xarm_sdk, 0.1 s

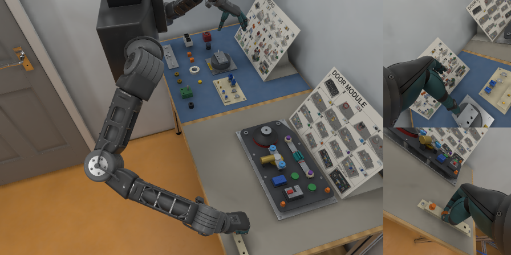R 273 -622 30, 0 0 -100, 98 18 0, 1, tips 15 34 124, 16 56 125, 7 44 72, -10 40 63. L 417 252 254, 0 -1 -100, -98 20 0, 96, tips 15 12 123, 21 -106 124, 4 -106 125, -13 -107 122. Base. Camera 161 -1026 1097, 0 64 -77, 99 -10 -8
right.set_servo_cartesian([273.5, -621.6, 29.9, 179.9, 0.1, 100.1])
right.set_gripper_position(6)
right.move_thumb(15.2, 34.3, 124.0)
right.move_index(16.3, 56.5, 125.0)
right.move_middle(6.7, 43.6, 71.6)
right.move_ring(-9.8, 40.4, 63.4)
left.set_servo_cartesian([417.2, 251.7, 254.1, -179.7, -0.3, -101.4])
left.set_gripper_position(850)
left.move_thumb(15.0, 12.1, 123.1)
left.move_index(21.0, -105.7, 124.2)
left.move_middle(4.0, -106.3, 125.3)
left.move_ring(-12.5, -106.8, 121.6)
base.move(0.0, 0.0, 0.0)

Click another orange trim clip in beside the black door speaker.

right.set_servo_cartesian([273.6, -620.6, 50.9, 179.9, 0.1, 100.1])
right.set_gripper_position(0)
right.move_thumb(16.1, 47.1, 119.7)
right.move_index(17.9, 45.2, 120.7)
right.move_middle(6.7, 43.5, 68.6)
right.move_ring(-9.8, 40.4, 60.4)
base.move(-0.1, 0.0, 0.0)
